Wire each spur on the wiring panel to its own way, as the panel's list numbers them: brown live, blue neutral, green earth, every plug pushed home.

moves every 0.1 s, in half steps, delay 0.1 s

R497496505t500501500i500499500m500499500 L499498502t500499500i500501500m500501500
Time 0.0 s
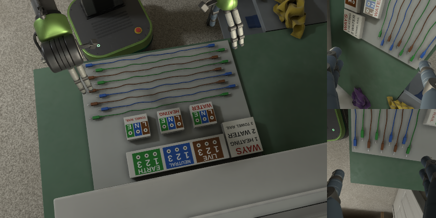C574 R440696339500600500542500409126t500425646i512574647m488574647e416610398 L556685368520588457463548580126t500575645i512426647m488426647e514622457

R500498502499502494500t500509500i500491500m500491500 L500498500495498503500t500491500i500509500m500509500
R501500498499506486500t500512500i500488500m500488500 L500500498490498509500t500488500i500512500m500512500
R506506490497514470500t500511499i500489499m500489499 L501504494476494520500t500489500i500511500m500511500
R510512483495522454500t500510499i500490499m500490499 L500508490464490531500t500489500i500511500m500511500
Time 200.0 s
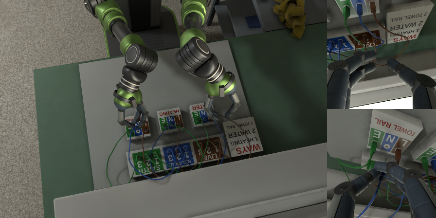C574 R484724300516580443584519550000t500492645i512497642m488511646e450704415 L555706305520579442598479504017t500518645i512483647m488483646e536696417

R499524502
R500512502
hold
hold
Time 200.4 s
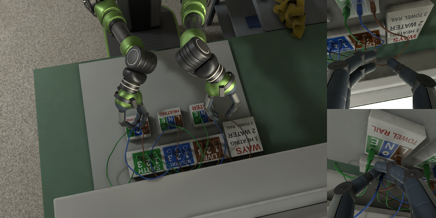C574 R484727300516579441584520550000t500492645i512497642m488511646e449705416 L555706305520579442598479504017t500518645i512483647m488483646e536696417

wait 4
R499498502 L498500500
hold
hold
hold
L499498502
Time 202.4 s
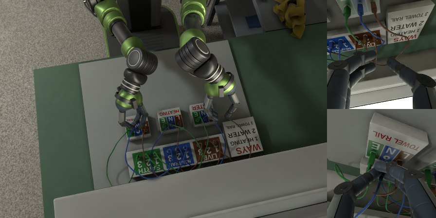C574 R484729301514579441584523550000t500492645i512497642m488511646e449705417 L554706305520579442598479504017t500518645i512483647m488483646e535696417

R500506502
R502506500
R502506500
hold
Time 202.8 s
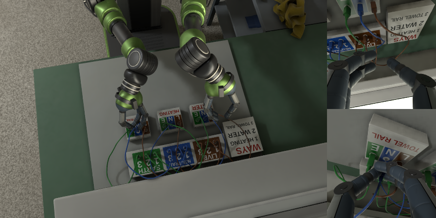C574 R484730301514579441584523550000t500492645i512497642m488511646e449705417 L554706305520579442598479504017t500518645i512483647m488483646e535696417

hold
Rt500515493i500494496m500476486
Rt500519490i500491494m500473484
Rt500522488i500489493m500471483
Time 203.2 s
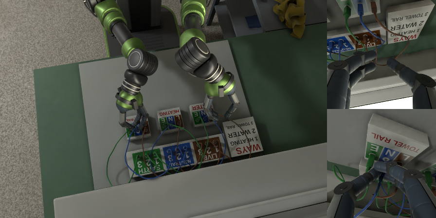C574 R484730300514579441584523550000t500492644i512496642m488510646e449705417 L554706305520579442598479504017t500518645i512483647m488483646e535696417

Rt500525485i500487491m500468480
R500502502t500530480i500484488m500465476
R502506501t500529481i500484489
R502510501m500464476
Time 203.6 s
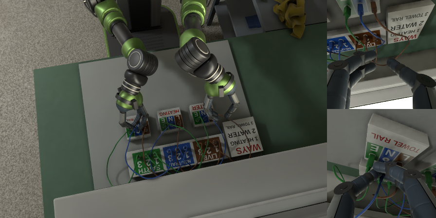C574 R484731300514579441584523550000t500493643i512495640m488511646e449705417 L554706305520579442598479504017t500518645i512483647m488483646e535696417

R502512501t500528482
R502514501
hold
hold
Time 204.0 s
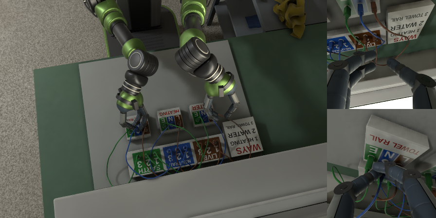C574 R484732300514579440584523550000t500493643i512494640m488511646e449705417 L554706305520579442598479504017t500518645i512483647m488483646e535696417

hold
R500504500
R500502500t500522488i500489493m500471484
R498500500t500508497i500496498m500489496
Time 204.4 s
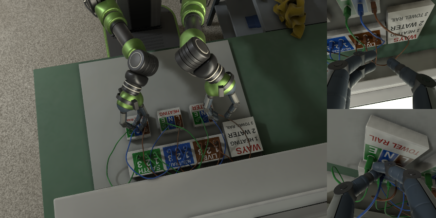C574 R484732300514579440584523550000t500493643i512495641m488511646e449705417 L554706305520579442598479504017t500518645i512483647m488483646e535696417

R500498502t500499500i500501500m500501500
R499494502t500498500i500502500m500502500
R499490502t500498499i500503499m500502499
R499486502
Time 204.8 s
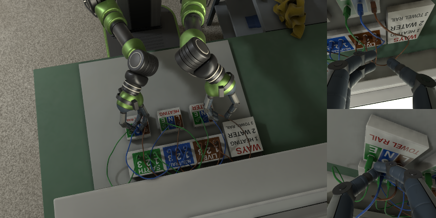C574 R484731300514579441584523550000t500491644i512497641m488514646e449705417 L554706305520579442598479504017t500518645i512483647m488483646e535696417

R500482502t500499500
Ri500501501
R500490502
Rt500498501i500509503
